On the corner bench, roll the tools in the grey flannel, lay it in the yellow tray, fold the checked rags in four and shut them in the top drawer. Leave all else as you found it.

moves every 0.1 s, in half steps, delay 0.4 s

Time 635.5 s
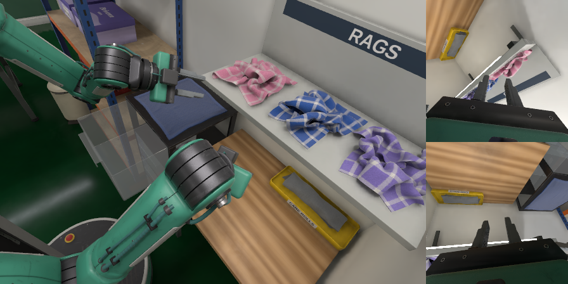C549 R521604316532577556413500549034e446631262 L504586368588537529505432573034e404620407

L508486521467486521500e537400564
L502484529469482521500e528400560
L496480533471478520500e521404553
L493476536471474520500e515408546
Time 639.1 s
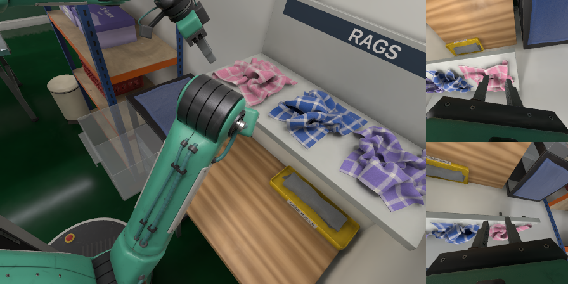C549 R521584341529570566406506535034e469620261 L506573385555582516473500596034e422557446

R495486537491498505500e577400473
R505492524490504507500e569400471
R514498513492506509500e559402471
R523500503492510509500e550406471
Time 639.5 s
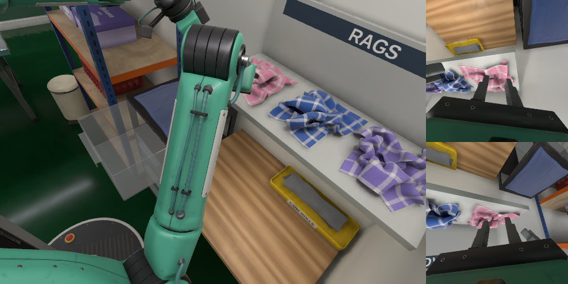C549 R518575358523570567404507526034e489603258 L506573385555582516473500596034e422557446

R529502493492512509500e540414469
R532500488492514508500e531422474
R531500485493514506500e523434477
R526500485495512507500e516448483
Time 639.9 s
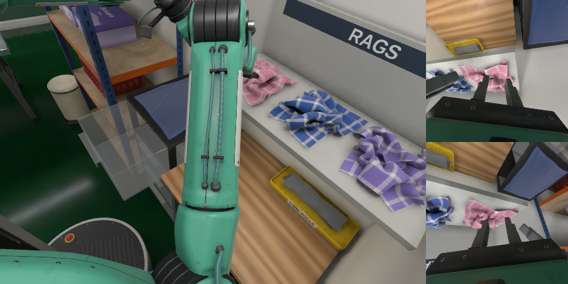C549 R518574364521576562404505527034e504583252 L506573385555582516473500596034e422557446

R522498485498510505500e510462487
R514496489498508504500e506474492
R505498493e503486497
hold
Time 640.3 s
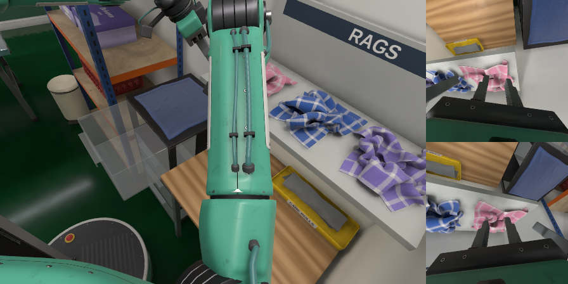C549 R525575363523580555407502536034e511566247 L506573385555582516473500596034e422557446

hold
hold
hold
R510516502 L508518508
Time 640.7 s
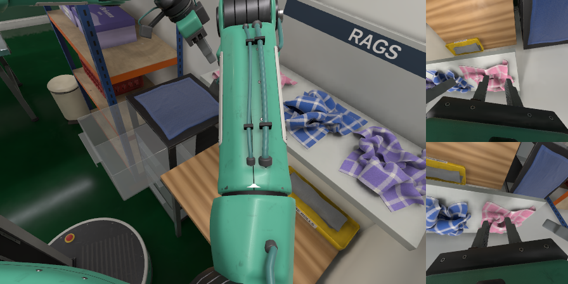C549 R529575361523582552409500541034e512560244 L506573385555582516473500596034e422557446

R522534510500500500497 L516538518500500500497
R529546513 L520552524
R527542512 L518546523
R516526507501500498500 L510528513
L501508503
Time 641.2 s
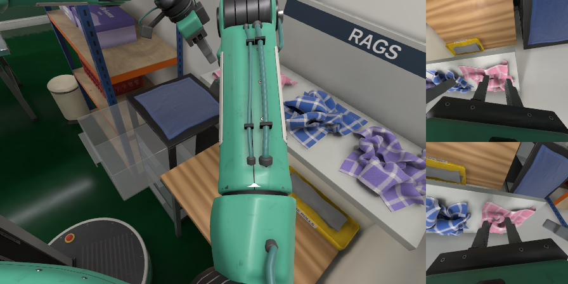C549 R530576361523582552409500541034e512560244 L507574385555582516473500596034e421557446

R497498497 L497498497
hold
hold
hold
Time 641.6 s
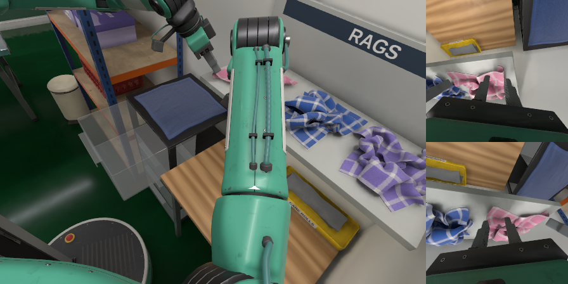C549 R535584364523582552409500541034e511564246 L511583390555582516473500596031e418561446

hold
hold
R497502501 L501504498
R498508504 L504510500
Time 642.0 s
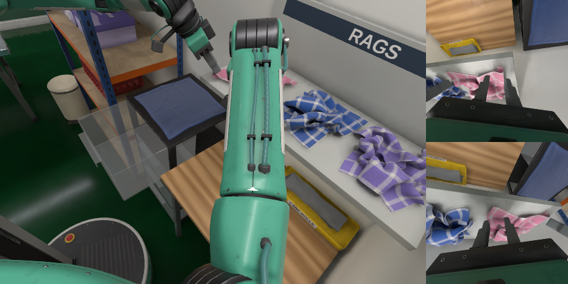C549 R535584364524582552409500541031e511564246 L511583390555582516473500596031e418562446

R499516506 L506516501
R501520507 L508520501
R502522505 L508522501
R501520503 L506522501
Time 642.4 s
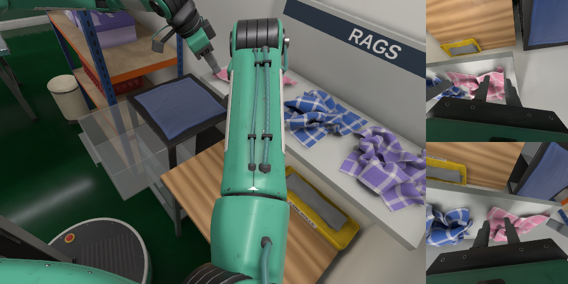C549 R535585364524582552409500541031e511565246 L511583390555582516473500596031e418562446

R498516499 L503518499
R496510498 L499512497
R497504497 L497504497
R499500497
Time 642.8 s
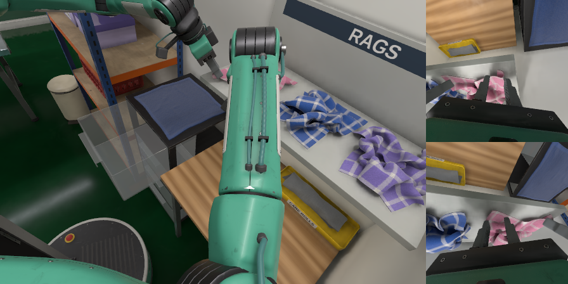C549 R536588366523582552409500541031e510567247 L513588391555582516473500596031e418564446

hold
hold
R499502497500500500496 L497502497500500500495
hold
